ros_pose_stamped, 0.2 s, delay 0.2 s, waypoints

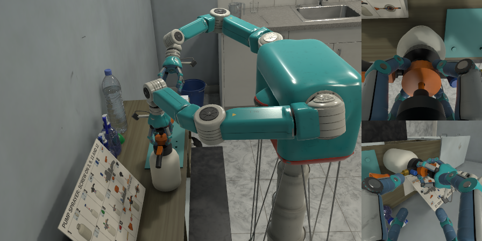R 462 -187 358, 13 72 -68, 75 38 55, 70, tips 0 -41 123, 41 0 123, 0 42 123, -41 0 123. L 514 -33 220, 0 -1 -100, 62 -78 1, 46, tips 0 29 122, 30 0 123, 0 -30 123, -29 0 122. Base. Camera 431 1061 981, 0 -85 -53, -100 5 -8
right_pose: {position: {x: 0.4620, y: -0.1867, z: 0.3584}, orientation: {x: -0.402, y: -0.823, z: -0.386, w: 0.110}}
right_gripper: {position: 0.0697}
right_thumb: {thumb_x: 0.0000, thumb_y: -0.0415, thumb_z: 0.1232}
right_index: {index_x: 0.0411, index_y: 0.0000, index_z: 0.1229}
right_middle: {middle_x: 0.0000, middle_y: 0.0416, middle_z: 0.1231}
right_ring: {ring_x: -0.0412, ring_y: 0.0000, ring_z: 0.1232}
left_pose: {position: {x: 0.5140, y: -0.0328, z: 0.2197}, orientation: {x: 0.944, y: 0.331, z: 0.000, w: 0.003}}
left_gripper: {position: 0.0461}
left_thumb: {thumb_x: 0.0000, thumb_y: 0.0293, thumb_z: 0.1215}
left_index: {index_x: 0.0300, index_y: 0.0000, index_z: 0.1226}
left_middle: {middle_x: 0.0000, middle_y: -0.0303, middle_z: 0.1228}
left_ring: {ring_x: -0.0295, ring_y: 0.0000, ring_z: 0.1223}
base: {forward: 0.0000, left: 0.0000, turn_left: 0.000}

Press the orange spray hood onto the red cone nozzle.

right_pose: {position: {x: 0.4619, y: -0.1867, z: 0.3585}, orientation: {x: -0.405, y: -0.822, z: -0.386, w: 0.108}}
right_thumb: {thumb_x: 0.0000, thumb_y: -0.0416, thumb_z: 0.1231}
right_index: {index_x: 0.0413, index_y: 0.0000, index_z: 0.1229}
right_middle: {middle_x: 0.0000, middle_y: 0.0421, middle_z: 0.1227}
right_ring: {ring_x: -0.0412, ring_y: 0.0000, ring_z: 0.1230}
left_pose: {position: {x: 0.5138, y: -0.0330, z: 0.2261}, orientation: {x: 0.945, y: 0.328, z: -0.001, w: 0.004}}
left_gripper: {position: 0.0702}
left_thumb: {thumb_x: 0.0000, thumb_y: 0.0430, thumb_z: 0.1227}
left_index: {index_x: 0.0439, index_y: 0.0000, index_z: 0.1228}
left_middle: {middle_x: 0.0000, middle_y: -0.0428, middle_z: 0.1230}
left_ring: {ring_x: -0.0429, ring_y: 0.0000, ring_z: 0.1226}
base: {forward: 0.0001, left: -0.0001, turn_left: 0.001}
